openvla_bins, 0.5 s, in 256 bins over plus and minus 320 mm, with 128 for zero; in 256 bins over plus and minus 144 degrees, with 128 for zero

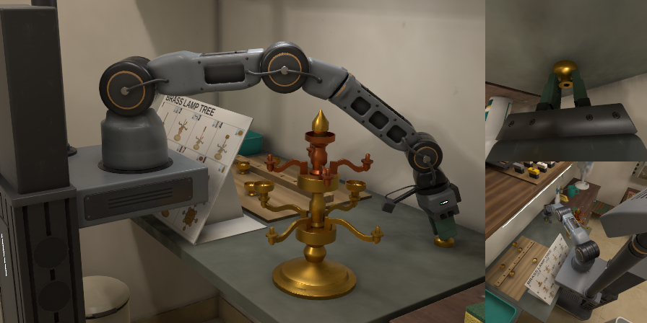R 438 149 1296, 34 89 29, -10 -27 96, 22. Base. Camera 533, 1 -96 -28

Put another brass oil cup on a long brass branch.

123 116 126 127 120 132 1 128 128 128
